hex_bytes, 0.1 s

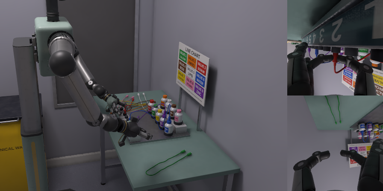R 44 765 1353, 75 47 47, -54 1 84, 24, tips 0 -22 129, 23 99 132, 0 20 131, -23 102 129. L -94 916 1898, 77 42 -48, 53 0 85, 7, tips 0 14 129, 23 -78 145, 0 -11 131, -23 -77 145. Base. Camera 993, 1 39 92, 100 -3 0

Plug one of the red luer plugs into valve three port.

800800800800800800CFA8008008008008008008008008008008008007DF8027F0800800800FFF800800800800800800800800800800800800800800800
